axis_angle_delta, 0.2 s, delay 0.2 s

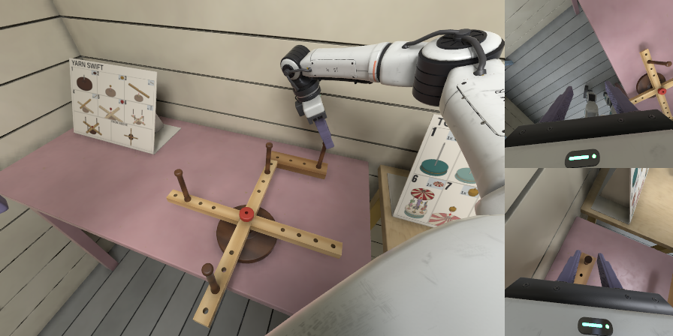R 491 -513 967, -29 -41 -86, -82 57 0, 42. L 450 220 1140, 0 0 -100, 29 -96 0, 80. Base. Head -30 45. Camera 141 -40 1378, 61 -35 -71, -50 -87 0

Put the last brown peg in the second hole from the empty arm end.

right position: -0.6 -0.8 -3.5
left position: 0.0 0.0 0.0
base: 0.0 0.0 0.0
head: 0.1 0.0
